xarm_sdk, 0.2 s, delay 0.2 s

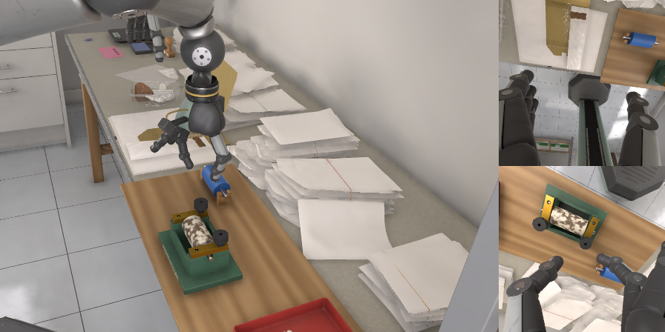R 513 -250 204, -1 -1 -100, -41 91 -1, 48, tips 0 -36 145, 23 103 129, 0 29 147, -23 103 129. L 544 133 320, 0 0 -100, 0 -100 0, 126, tips 0 76 145, 23 -74 147, 0 -74 147, -23 -74 147. Base. Camera 174 -1005 726, 43 73 -53, 88 -48 6
right.set_servo_cartesian([513.5, -250.1, 204.3, -179.5, -0.8, -155.7])
right.set_gripper_position(321)
right.move_thumb(0.0, -36.4, 145.1)
right.move_index(23.0, 102.9, 128.8)
right.move_middle(0.0, 28.8, 146.5)
right.move_ring(-23.0, 102.9, 128.9)
left.set_servo_cartesian([544.1, 133.3, 320.3, -180.0, 0.1, 0.0])
left.set_gripper_position(850)
left.move_thumb(0.0, 75.7, 144.9)
left.move_index(23.0, -74.0, 146.6)
left.move_middle(0.0, -74.0, 146.6)
left.move_ring(-23.0, -74.0, 146.6)
base.move(0.0, 0.0, 0.0)

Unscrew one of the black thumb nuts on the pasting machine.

right.set_servo_cartesian([515.9, -246.8, 183.8, -179.4, -0.2, -186.8])
right.set_gripper_position(276)
right.move_thumb(0.0, -30.4, 144.9)
right.move_index(23.0, 101.8, 129.0)
right.move_middle(0.0, 27.7, 146.5)
right.move_ring(-23.0, 101.8, 129.0)
left.set_servo_cartesian([543.8, 133.1, 320.5, -179.9, 0.1, 0.0])
base.move(0.0, -0.1, 0.0)
